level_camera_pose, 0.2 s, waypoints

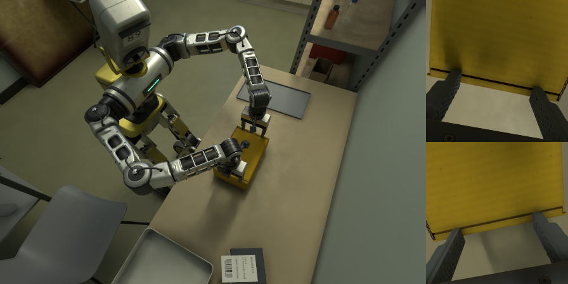R 30 816 330, 1 100 1, 88 0 -47, 80. L 139 815 534, 0 100 -1, -88 0 48, 81. Base. Camera 908, -4 86 51, 100 5 0
R508704333501600501588500453080 L535704384500600499412500548081 B500500500

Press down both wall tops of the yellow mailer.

R507703332501600500588499453080 L535704384500600500412500548081
